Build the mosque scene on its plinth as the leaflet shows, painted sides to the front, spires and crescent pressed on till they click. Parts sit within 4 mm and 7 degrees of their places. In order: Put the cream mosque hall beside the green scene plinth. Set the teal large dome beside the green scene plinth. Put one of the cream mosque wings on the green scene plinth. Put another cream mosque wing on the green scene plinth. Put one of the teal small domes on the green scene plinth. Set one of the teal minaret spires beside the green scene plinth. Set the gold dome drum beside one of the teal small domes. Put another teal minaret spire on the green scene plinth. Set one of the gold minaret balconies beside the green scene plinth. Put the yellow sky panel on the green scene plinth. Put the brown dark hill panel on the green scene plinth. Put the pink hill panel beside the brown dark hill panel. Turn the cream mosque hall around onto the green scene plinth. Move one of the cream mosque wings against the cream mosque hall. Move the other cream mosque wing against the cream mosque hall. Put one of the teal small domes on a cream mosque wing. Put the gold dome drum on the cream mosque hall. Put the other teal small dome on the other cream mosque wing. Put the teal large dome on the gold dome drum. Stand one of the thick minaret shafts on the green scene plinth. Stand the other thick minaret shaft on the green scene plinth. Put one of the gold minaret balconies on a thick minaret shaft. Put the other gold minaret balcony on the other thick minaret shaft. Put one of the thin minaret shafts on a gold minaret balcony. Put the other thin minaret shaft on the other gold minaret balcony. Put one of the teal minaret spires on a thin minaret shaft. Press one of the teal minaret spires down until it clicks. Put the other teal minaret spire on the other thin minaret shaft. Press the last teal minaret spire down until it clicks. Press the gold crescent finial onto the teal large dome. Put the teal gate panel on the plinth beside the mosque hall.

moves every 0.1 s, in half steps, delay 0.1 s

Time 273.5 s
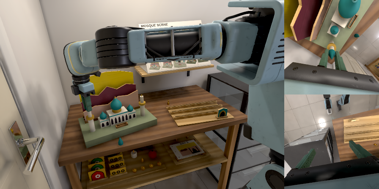C524 R636561467500600500404500472110e712516476 L435590419500600500565500424029e483517359

L500500500
hold
L500490500
L500464500
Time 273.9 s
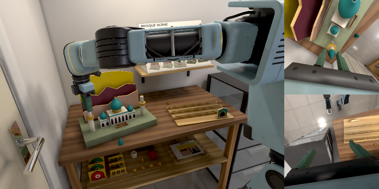C524 R636561467500600500404500472110e712516476 L435589419500600500565500424033e483517359

L500436500
L503416501500502500500
L511420499500506500500
L531450495500508500500
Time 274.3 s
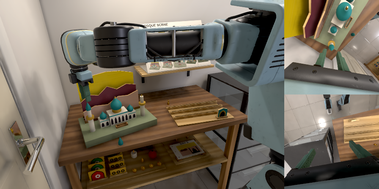C524 R636561467500600500404500472110e712516476 L436573418500600501564501423033e483515356

L544492481499510498500
L538534457499510498500
L530562441500510500500
L528574438500510500500
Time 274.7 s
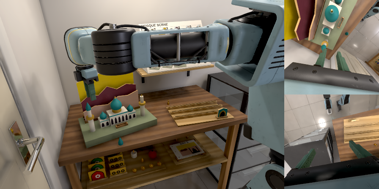C524 R636561467500600500404500472110e712516476 L444578411500600500558500418033e485517344

L533578447500510500500
L541580462500510500500
L551580477500510500500e507510471
L558578490501510497500e502508487
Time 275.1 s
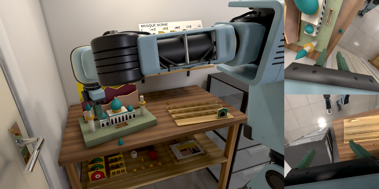C524 R636561467500600500404500472110e712516477 L453595402500600500551500414033e487519335

L559576501501508497507e498504501
L558570508500508500500e498500513
L554564508500508500500e496502518
L544546511500506500500e498504517
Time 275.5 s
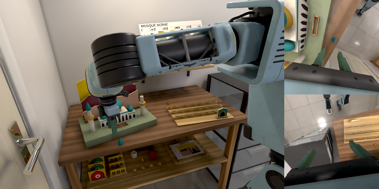C524 R636561467500600500404500472110e712516477 L466611403500600500546500411040e486520337

L529530507500504500500
L514514504
L503504501
hold
